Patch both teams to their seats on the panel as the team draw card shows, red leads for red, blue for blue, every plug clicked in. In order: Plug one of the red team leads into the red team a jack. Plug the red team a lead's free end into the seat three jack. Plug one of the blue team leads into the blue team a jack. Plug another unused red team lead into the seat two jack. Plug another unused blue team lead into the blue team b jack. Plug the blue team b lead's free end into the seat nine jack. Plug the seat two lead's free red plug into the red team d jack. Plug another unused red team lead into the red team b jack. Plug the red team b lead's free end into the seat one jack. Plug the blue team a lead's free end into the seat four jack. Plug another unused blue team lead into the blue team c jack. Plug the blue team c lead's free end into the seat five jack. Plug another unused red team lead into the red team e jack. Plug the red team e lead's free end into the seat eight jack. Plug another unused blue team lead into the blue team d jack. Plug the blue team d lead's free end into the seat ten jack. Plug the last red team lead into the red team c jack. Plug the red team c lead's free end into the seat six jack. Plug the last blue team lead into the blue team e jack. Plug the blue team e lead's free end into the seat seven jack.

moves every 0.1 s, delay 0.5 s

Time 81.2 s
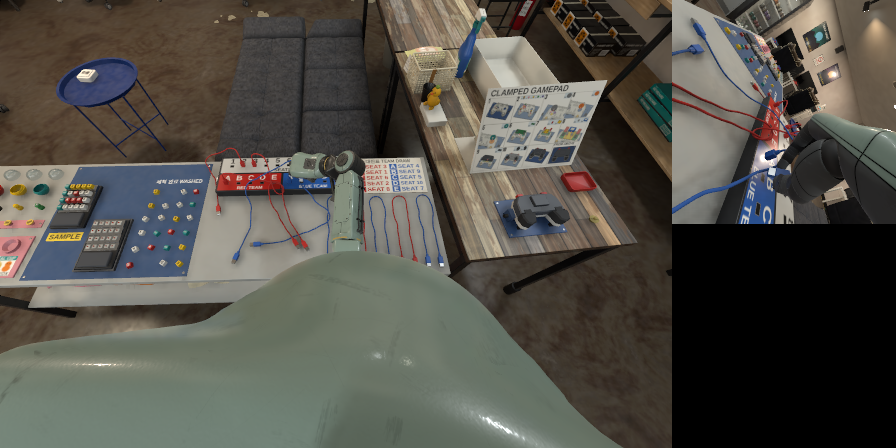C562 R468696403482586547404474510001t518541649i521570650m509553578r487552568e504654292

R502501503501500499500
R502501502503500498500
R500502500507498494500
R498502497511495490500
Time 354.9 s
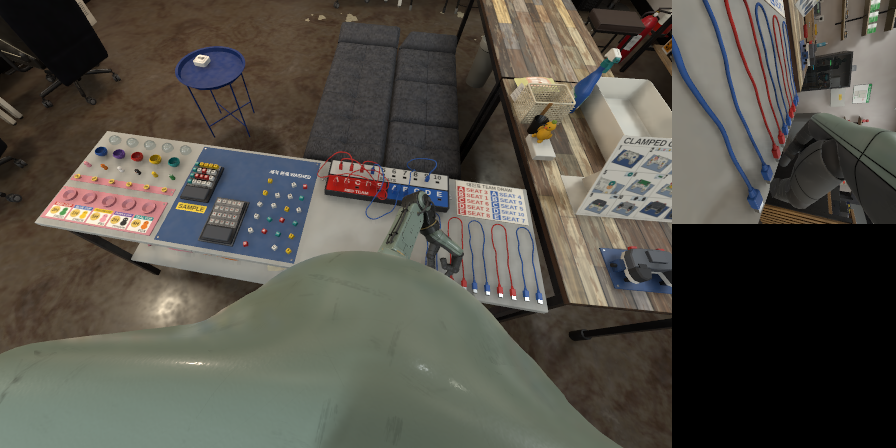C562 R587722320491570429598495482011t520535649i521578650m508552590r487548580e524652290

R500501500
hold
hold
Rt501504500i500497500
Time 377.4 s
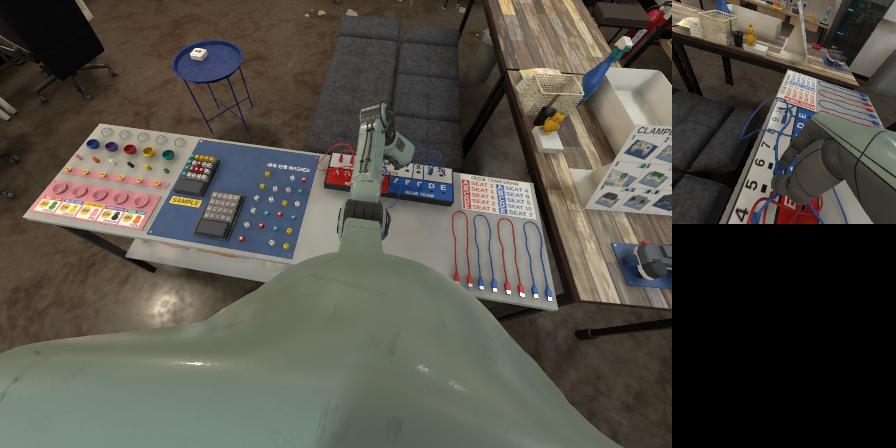C562 R551691419491594534593521469002t520541649i522570651m508553577r487551569e513632320

R501517509498495499500t500510497i501488496m500501499
R498516510t500512497i502487496r500501499
R494513508t501514496i503485495
R492509505t501515495i503483494m500500499
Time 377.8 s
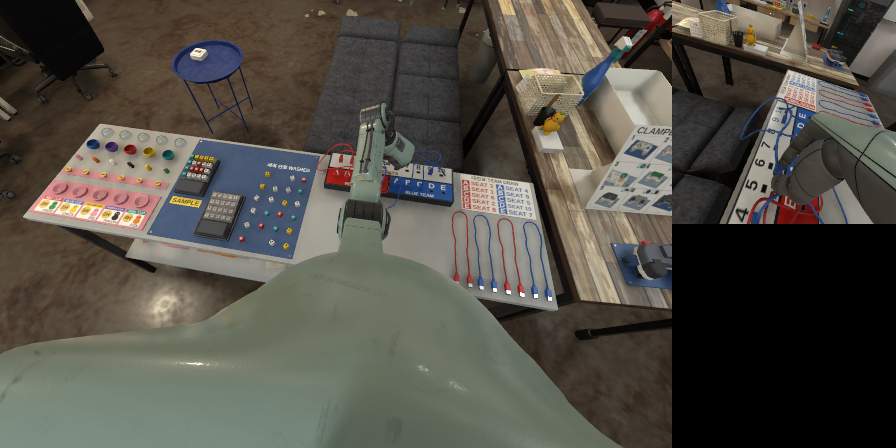C562 R552692419491594534593520469002t520541649i522570651m508553577r487551569e513632320

R494507503t501513496i502484494
R497506501t501508498i501488497
R501503501
R502503502t501510497i502488496
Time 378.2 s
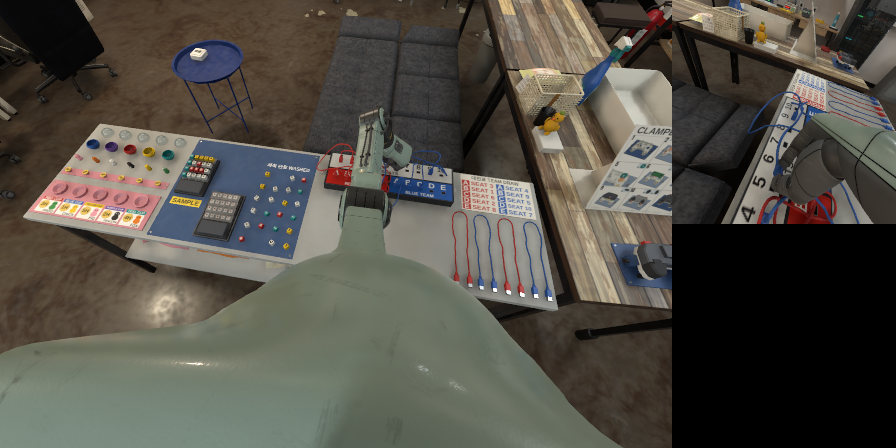C562 R551699423490595531595519474002t519541649i521569651m508554577r487552568e514626325

R502503502501500499500t501513497i503485495
R501502502502500497500t501515496i503483494
R498502500504501491500t501513496i502485495
R495502497507502486500t501515496i502484495
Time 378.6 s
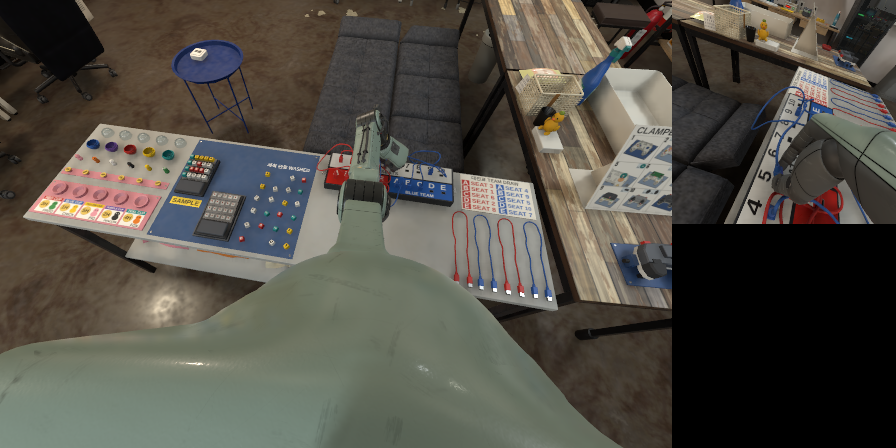C562 R550702424490594531595519474002t519541649i521569651m508554576r487552568e513623328

R494503495510504484500t502517495i503482494
R493505494512506486500t502518494i504480493
R494507493513504490500t502520493i504478491
R495509492513500493500
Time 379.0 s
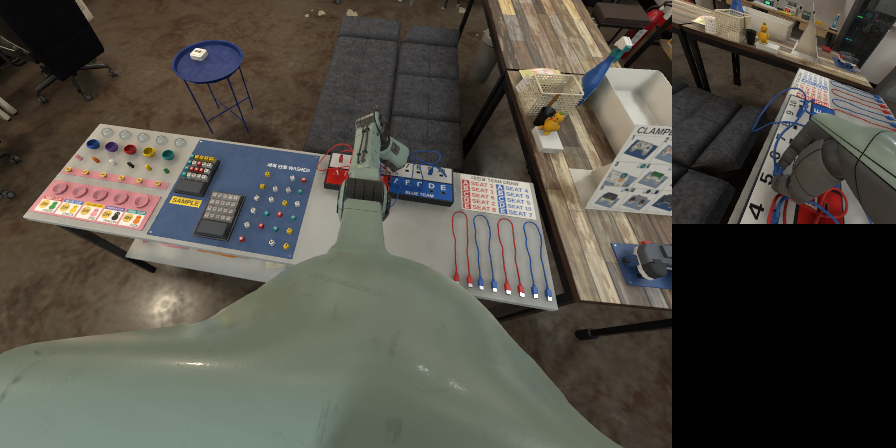C562 R551703425493594533595516474002t519540649i522568651m508554576r487552568e513623328

R497510492513494496500
R499510493511488498500
R500509495507485499500
R500506499503487499500
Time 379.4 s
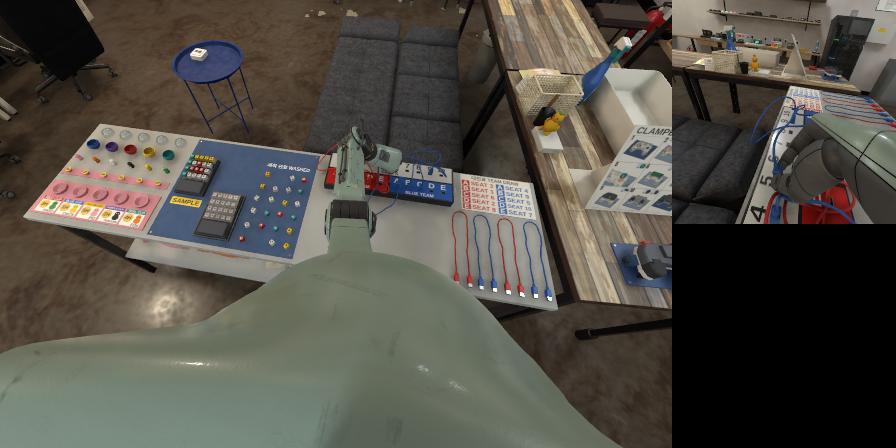C562 R549702424515587547595500470001t521542649i523569652m508554576r487552568e506632321

R498506500500495500500
R496505500499502500500
R494505500499505500500
R493505501500504500500
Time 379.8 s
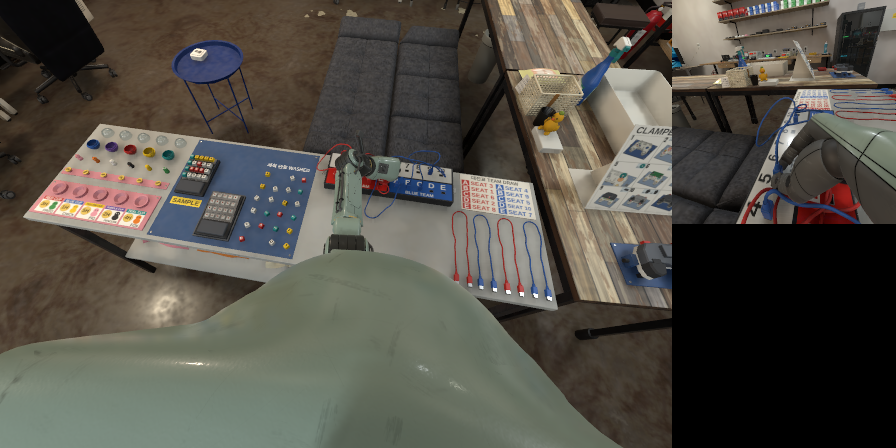C562 R548704422512576563598500481000t521542649i522569651m508554576r487552568e505645306

R495505500500502500500
hold
hold
hold
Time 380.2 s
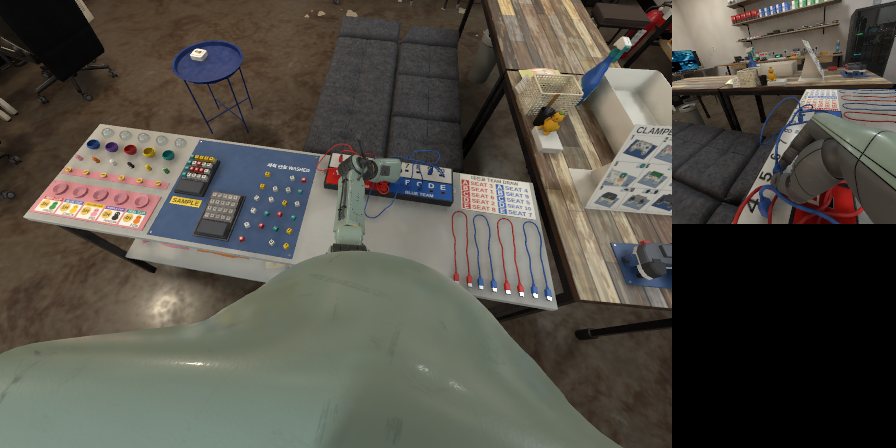C562 R547704422510575565599500484000t521542649i522569651m508554576r487552568e505648302

R497504500t501519494i504477492
R498503500t500513496i502484495m500500502r500499502
R499502500t499503499i500496498m500499505r500497507
R500501500t499496500i499504499m500498510r500498508
R500501500t499495500i499506499m500499507
R501500500500501500500t498494500i499505499m500500504r500499506
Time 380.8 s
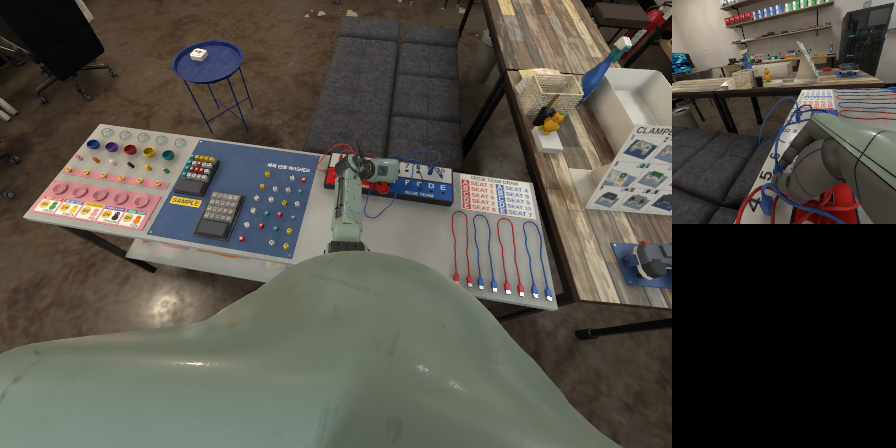C562 R547704422512575565598500482000t521542649i522570651m508554576r487552568e504647303

R501495501501501500500i499504499m500500503
R501490502t499496500i500501500m500500503
R501489502t499497500
R501489501t500497500i500499500m500500503
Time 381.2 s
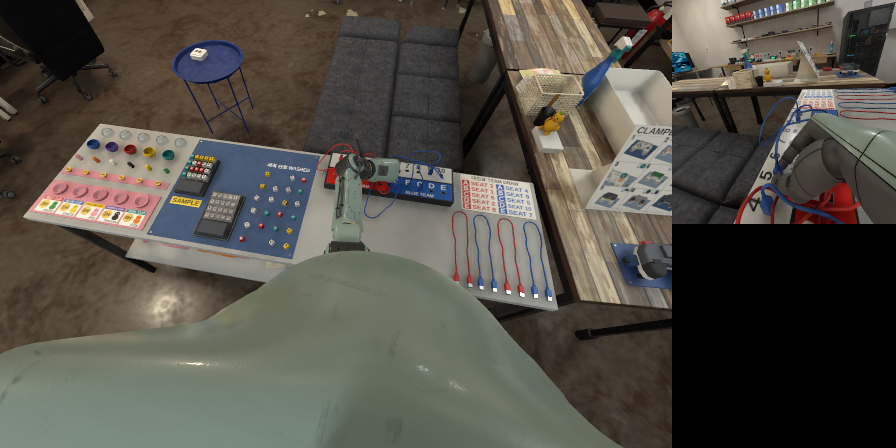C562 R547704422512575565598500482002t521541649i521571651m508553581r487549573e504647303

R500493500i500499500
R500498500
hold
Rt501499501
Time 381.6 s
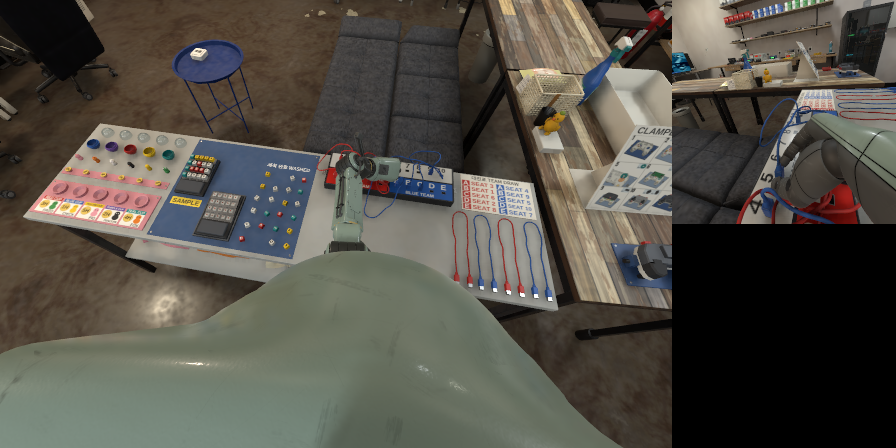C562 R548702422512575565598500482009t519537648i521577650m508552587r487548579e505647303

Rt501500501i500498500
Rt501504500i500495500
Rt501506500
Ri501495500
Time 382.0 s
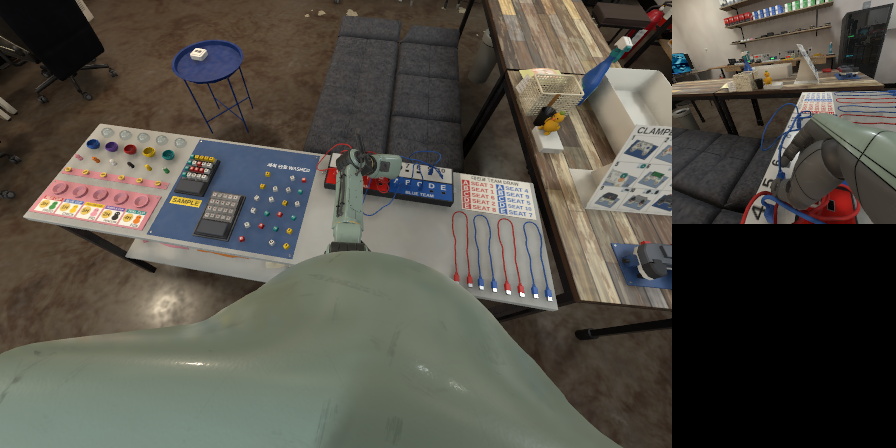C562 R548699422512575565598500482010t518535648i521576650m508552590r487548579e505648302

Rt500504500i500496500
Rt500499500i500499500
Rt501511497i502488496m500500498r500500499
Rt503523491i505476490m500499496r500500497
Rt504532486i506468484r500500496
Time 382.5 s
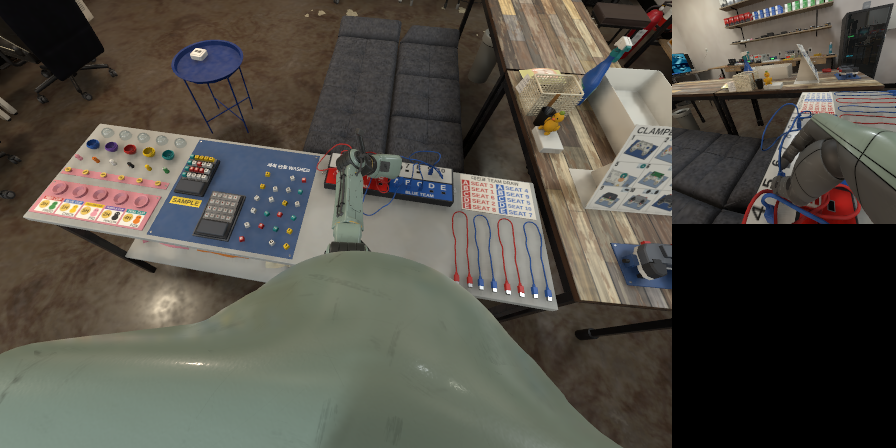C562 R548699422512575565598500482003t519540649i521571650m508552590r487548579e505647302

R500499500t503531486i504469484m500500496
Rt503526488i499475487m500500496r500500497
Rt503519493i501481492m500500496r500500497
Rt504515495i502485494m500500496r500500497
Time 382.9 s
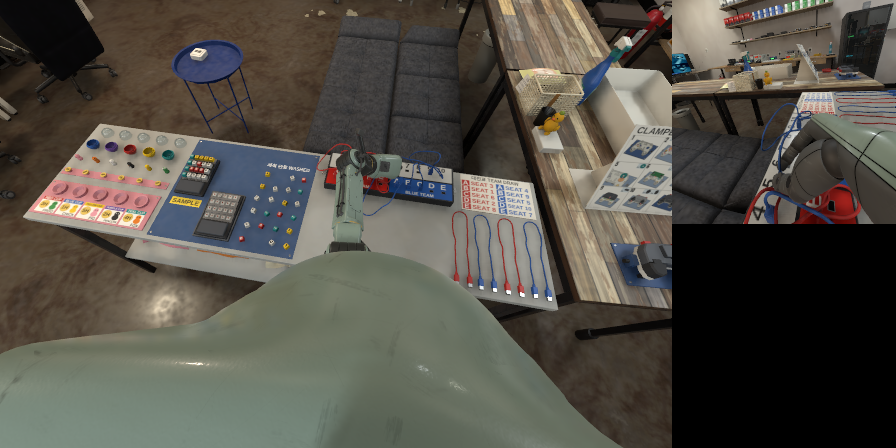C562 R548699422512575565598500482000t520545648i522567650m508552589r487548579e505647302

R500503499t504516495i502484494m500500496r500501497
R500505499m500500496r500501497
R500508499500500500500t503515495i501485494m500500496r500501497
R500510499t503513496i500487495m500501497r500501497
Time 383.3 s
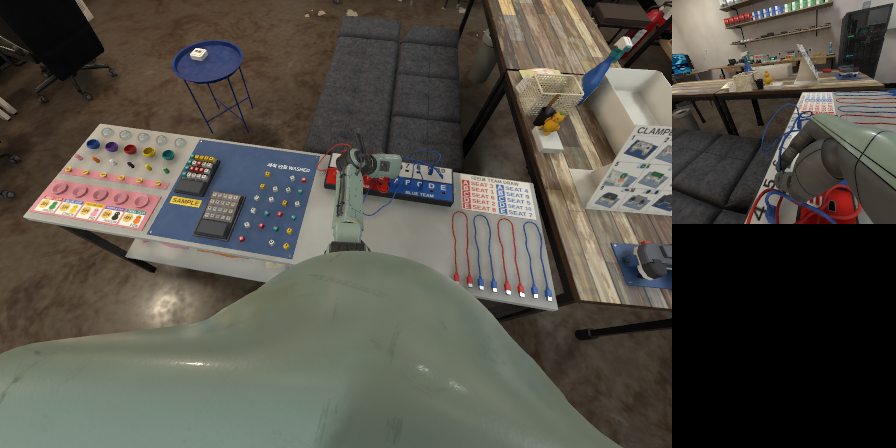C562 R548699422512575565598500482000t517547647i523564649m508552583r487548575e505647302

R500513498t503510497i500490496
R500516498t503508498i500492497m500502499r500501498
R500518498t502507498i500493498r499502499
R500516499t499508498i501491497
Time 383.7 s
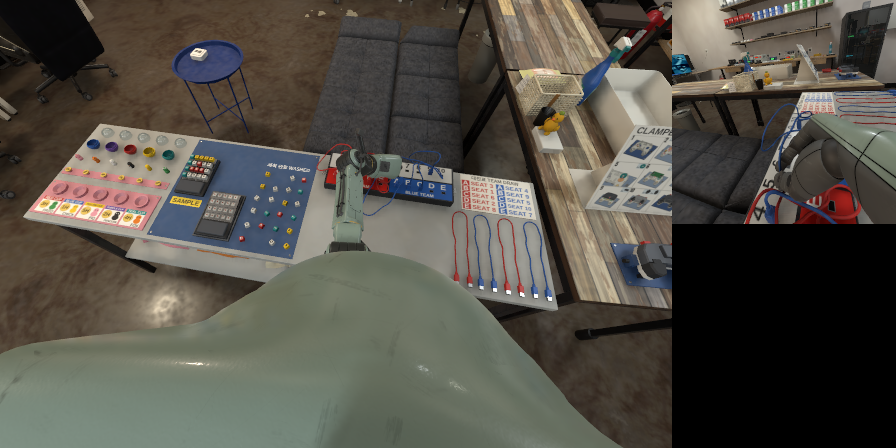C562 R548699423512574566598500482000t518546648i524565650m508552578r487549570e505648303

R500515498t499510497i502488496
Rt498509497i502489496
hold
Ri501490497
